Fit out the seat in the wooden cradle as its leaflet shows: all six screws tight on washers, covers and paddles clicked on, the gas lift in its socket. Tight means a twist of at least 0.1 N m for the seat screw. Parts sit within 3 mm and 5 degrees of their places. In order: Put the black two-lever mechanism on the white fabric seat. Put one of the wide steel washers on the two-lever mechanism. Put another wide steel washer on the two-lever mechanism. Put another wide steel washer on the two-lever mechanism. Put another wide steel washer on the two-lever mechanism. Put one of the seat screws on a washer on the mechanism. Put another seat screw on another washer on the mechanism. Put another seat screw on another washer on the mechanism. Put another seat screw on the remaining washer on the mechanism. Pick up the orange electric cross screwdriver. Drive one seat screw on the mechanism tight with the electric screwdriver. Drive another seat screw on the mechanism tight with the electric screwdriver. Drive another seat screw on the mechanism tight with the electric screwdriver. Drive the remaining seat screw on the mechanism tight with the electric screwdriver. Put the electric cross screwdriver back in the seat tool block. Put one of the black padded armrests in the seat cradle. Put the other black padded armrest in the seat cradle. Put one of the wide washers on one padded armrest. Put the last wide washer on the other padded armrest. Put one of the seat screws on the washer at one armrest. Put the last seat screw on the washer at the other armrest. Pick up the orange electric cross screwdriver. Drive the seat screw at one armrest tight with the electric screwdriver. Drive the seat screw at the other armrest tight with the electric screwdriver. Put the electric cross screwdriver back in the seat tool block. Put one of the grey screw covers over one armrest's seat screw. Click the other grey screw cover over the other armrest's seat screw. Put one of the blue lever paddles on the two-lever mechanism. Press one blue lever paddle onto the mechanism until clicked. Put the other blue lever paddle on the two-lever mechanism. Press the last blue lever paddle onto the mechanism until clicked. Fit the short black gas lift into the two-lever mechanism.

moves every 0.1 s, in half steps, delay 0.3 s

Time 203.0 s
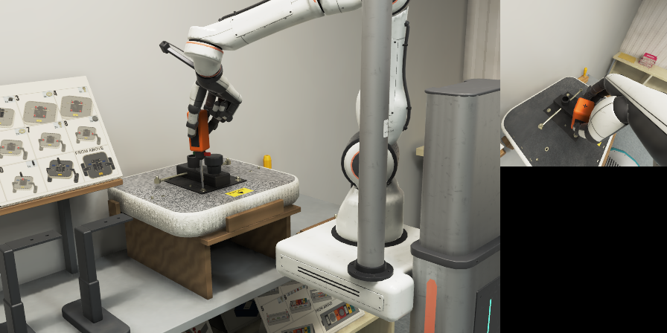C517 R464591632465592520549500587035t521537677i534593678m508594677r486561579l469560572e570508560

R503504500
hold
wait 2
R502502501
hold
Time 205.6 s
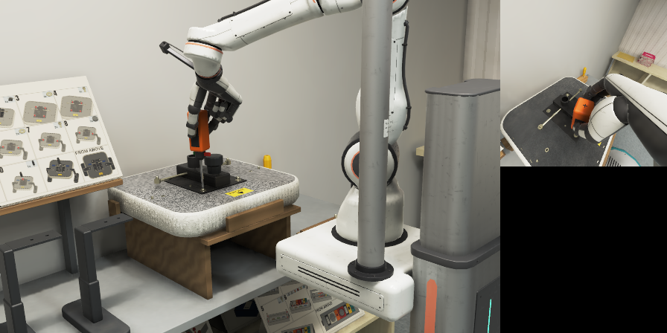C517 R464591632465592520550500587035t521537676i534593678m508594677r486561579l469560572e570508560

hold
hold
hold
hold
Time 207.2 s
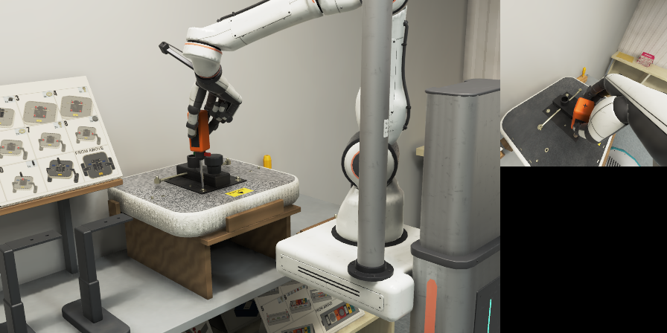C517 R464591632466592521550499586035t521537676i534593678m508594677r486561579l469560572e569508560

hold
hold
hold
hold
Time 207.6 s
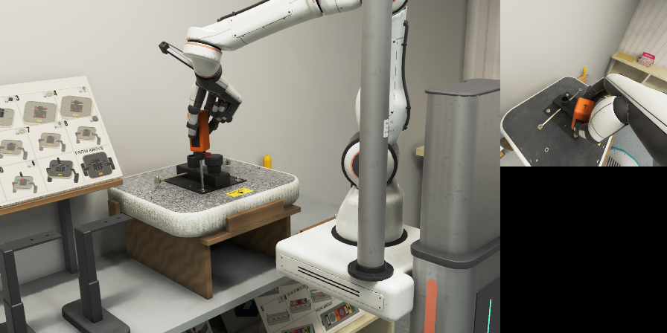C517 R464591632466592520550500586035t520537676i534593678m509595678r486561579l469560572e569508560

R502498501500500500500
hold
hold
hold
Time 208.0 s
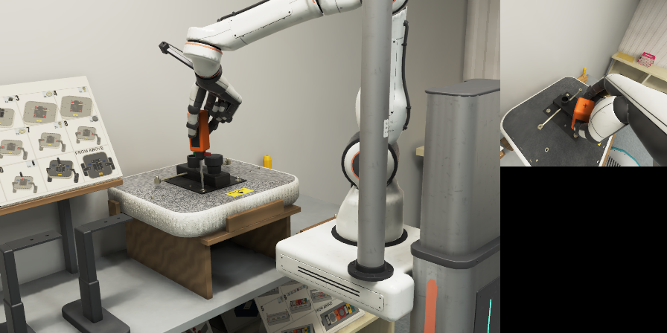C517 R464591632466592520550500587035t520537676i534593678m509595678r486561579l469560572e570508560

hold
R501498498500518500500
R501498498500534500500
R498500499502540501500t509541485
R498500499500538500500
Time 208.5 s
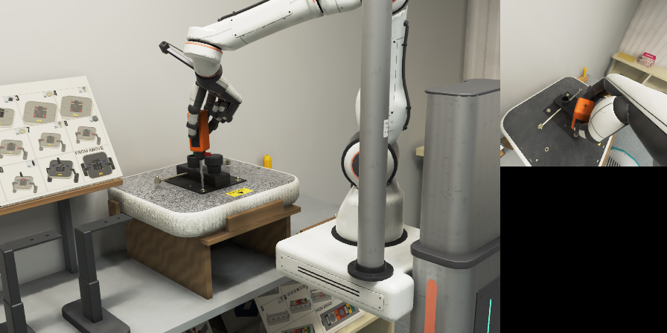C517 R464591632466592520551500586035t520537676i534593678m509595678r486561579l469560572e568508561

R498500499500524500500
R500500500500510500500
hold
hold
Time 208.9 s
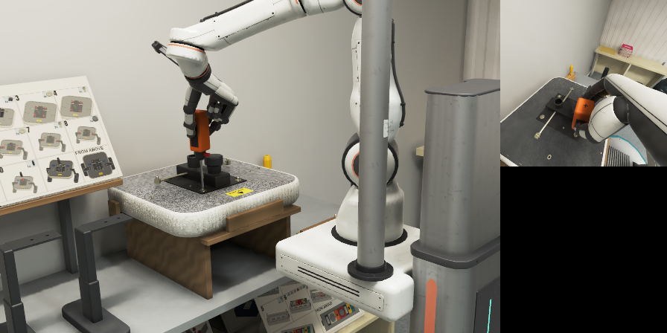C517 R464591632471592528570500571035t519538676i534593678m509596678r486561579l469560572e560508563

R504500501500492500500t512540486m499479492
R503500502500480500500
R505498503500476500500
R503496502500478500500
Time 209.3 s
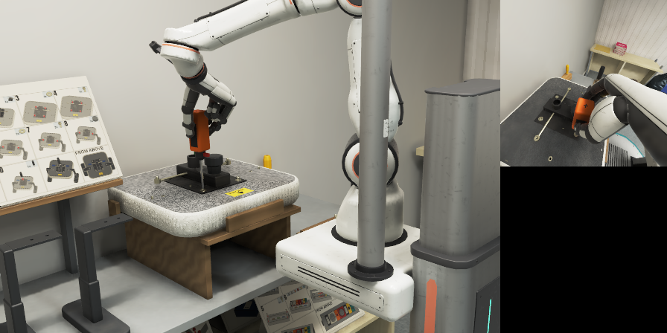C517 R464591632472592528570500571035t520538676i534593678m509595678r486561579l469560572e559508563

R503492500502486501500
R503488500t505541485i496478493m499483493
R503480500
R506470502499500502500
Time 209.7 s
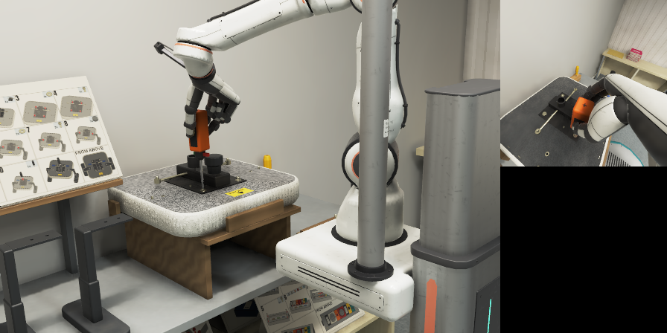C517 R464591632468592524558499581035t524537677i534594678m509593677r486561579l469560572e565508562

R528458505499496502500
R555448509499494502500
R578448521499492502500
R588456535500492500500t503541485i498478493
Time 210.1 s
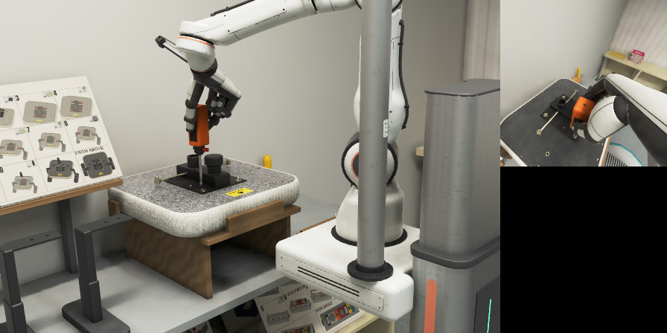C517 R466586633467592523557500582035t525537677i532594678m508593677r486561579l469560572e570508560

R578478556502492501500
R559500572502494501500
R541524573501496498500
R528536564501496498500t502541485
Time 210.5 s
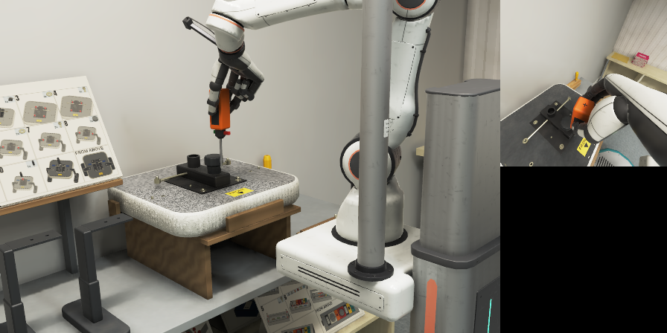C517 R481577638465591520552501585035t524537677i533594678m508593677r486561579l469560572e582510554

R514536539503498500500
R505528513
R502514501503500500500
hold
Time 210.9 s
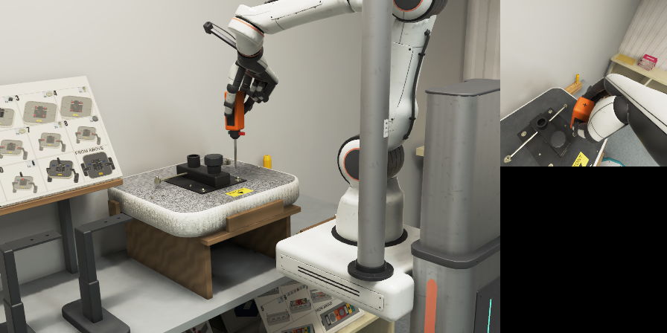C517 R489584653464591518548502588035t523537676i533594678m508593677r486561579l469560572e582511549

hold
hold
hold
R500504500503500500500t502541485m500483493
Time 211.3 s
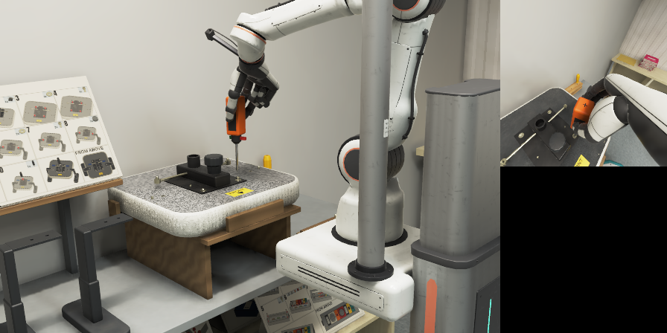C517 R489586654464591519548501588035t523537676i533594678m508593677r486561579l469560572e581511549

R500508500504500498500
R500508500504500498500
R500506500
hold
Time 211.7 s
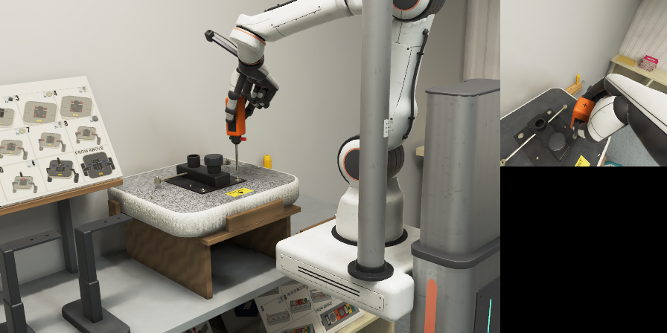C517 R489587654464591520548499588035t523537676i533594678m509593677r486561579l469560572e581511549

hold
hold
R501502498
R502506497
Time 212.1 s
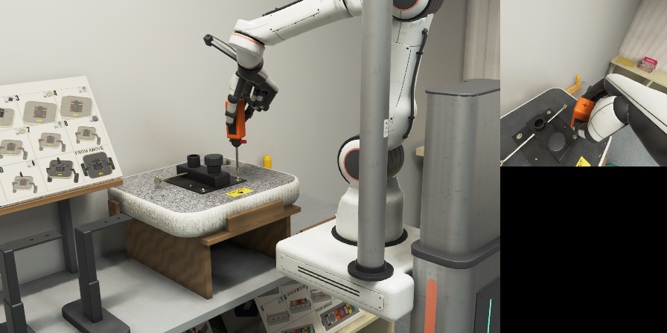C517 R489588654465591521548498588035t522537676i533594678m509594677r486561579l469560572e581511550

R502508497t502541486
R501506498
hold
R502502501501500498500
hold
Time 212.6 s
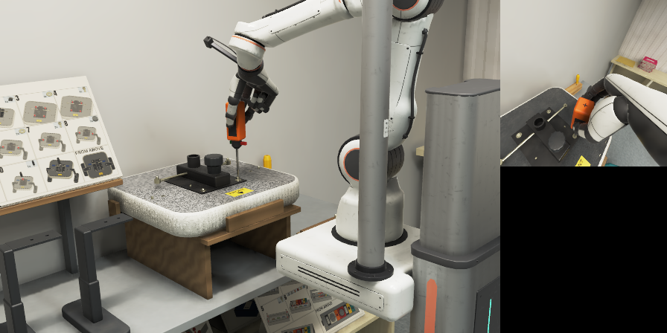C517 R489590653465591521548498588035t522537676i533594678m509594677r486561579l469560572e581510550

hold
R502504501
R502506501
R503510500
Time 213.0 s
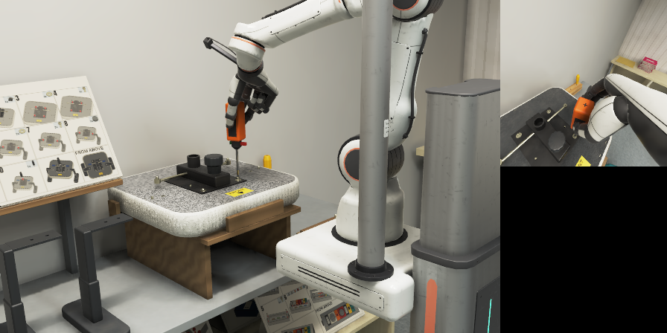C517 R489590653465591522548497588035t522537676i533594678m509594677r486561579l469560572e581510550

R503512500
R502514501
Rt501540485
R502514501
hold
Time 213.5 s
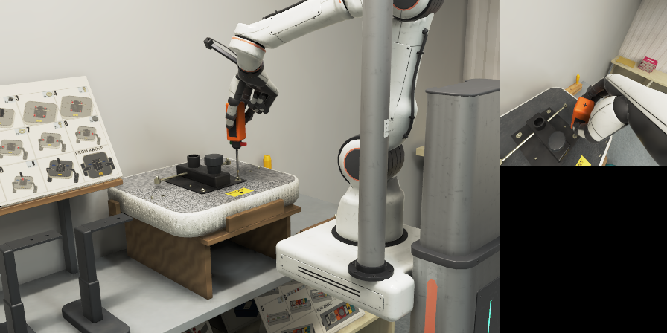C517 R489590653465591522547497588035t523537676i533594678m509594677r486561579l469560572e581510550

hold
R502514501
hold
hold
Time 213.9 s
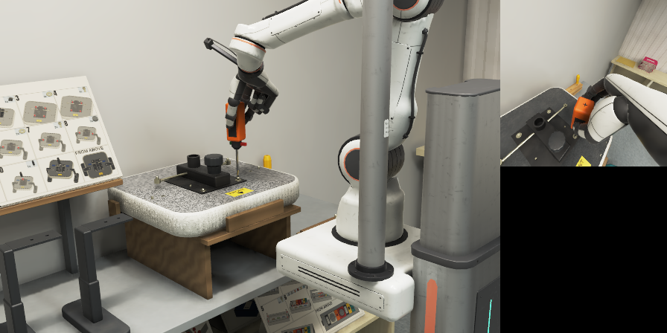C517 R489590653465591522547497588035t523537676i533594678m509594677r486561579l469560572e581510550

hold
R500514500t500540486
hold
hold
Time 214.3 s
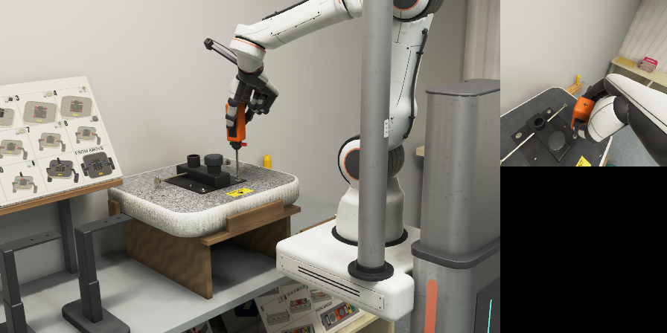C517 R489591654465591522547497588035t523537676i533594678m509594677r486561579l469560572e581510550

hold
R502514501
hold
hold
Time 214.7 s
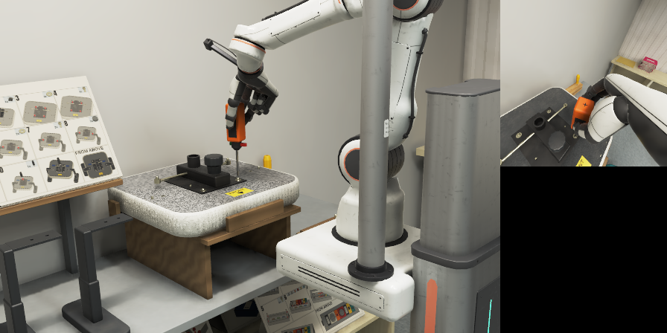C517 R489591653465591522547497588035t522537676i533594678m509594677r486561579l469560572e581510550

hold
hold
hold
R502514501
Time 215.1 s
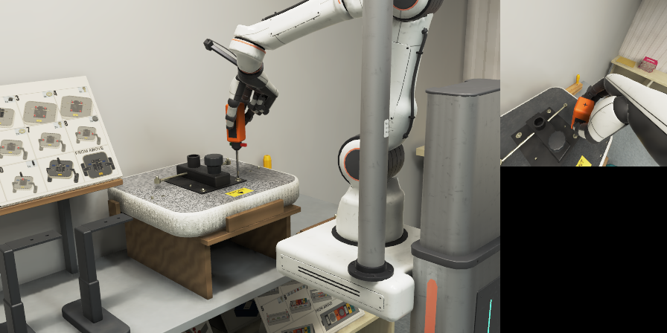C517 R489591653465591522547497588035t522537676i533594678m509594677r486561579l469560572e581510550

hold
hold
hold
hold
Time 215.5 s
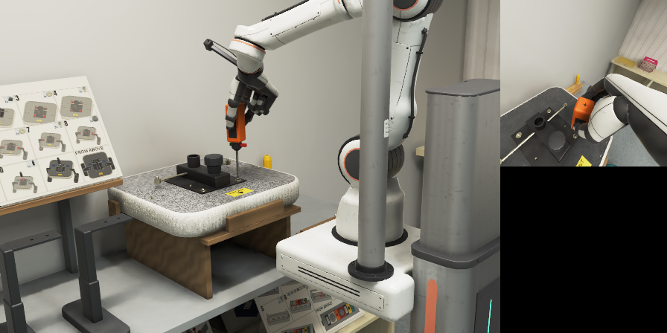C517 R489591654465591522547497588035t522537676i533594678m509594677r486561579l469560572e581510550

R503506500
R503500500
hold
hold
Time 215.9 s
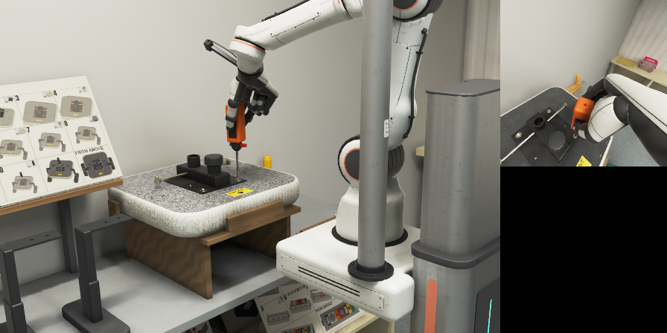C517 R489591654465591522547497588035t522537676i533594678m509594677r486561579l469560572e581510550

R502500501
hold
hold
hold
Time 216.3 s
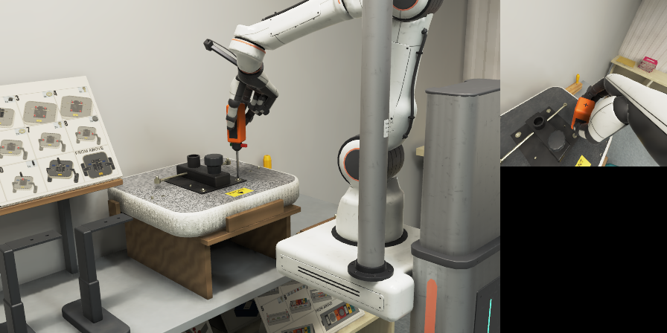C517 R489591653465591522548497588035t521538676i533594678m509595678r486561579l469560572e581510550

R502500501
hold
R500502500
hold
R502502501
R502504501
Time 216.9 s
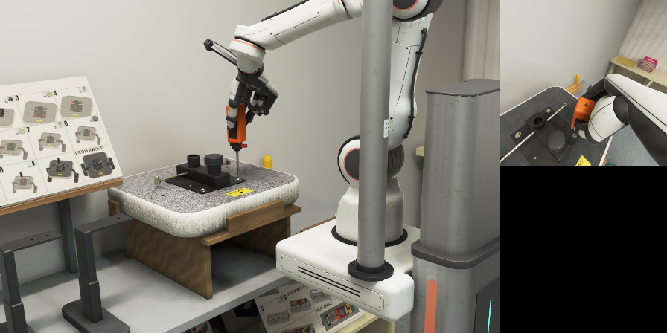C517 R489591653465591522548497588035t520538676i533594678m509595678r486561579l469560572e581510550

R502504501500502500500
R502502501
Rt503539487i498479494m499480492
hold
hold
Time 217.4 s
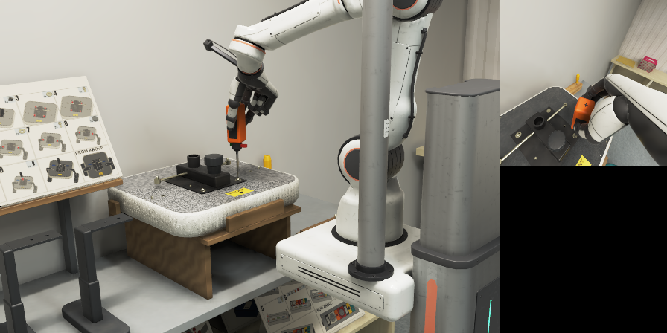C517 R489591653465591522548498588035t520538676i533594678m509595678r486561579l469560572e580510550

hold
hold
hold
hold
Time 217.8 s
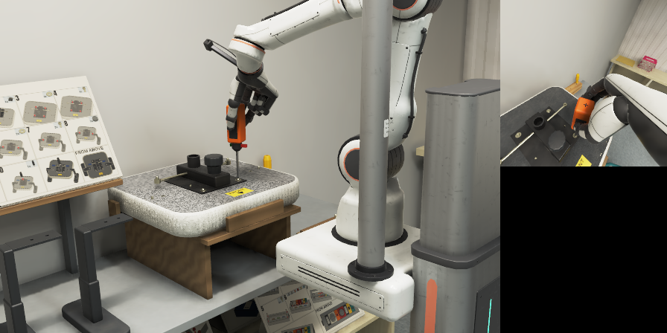C517 R489591653465591522548498588035t520538676i534593678m509595678r486561579l469560572e580510550

R502498501500500500500t506539487
hold
Rt511539487m498477490
hold
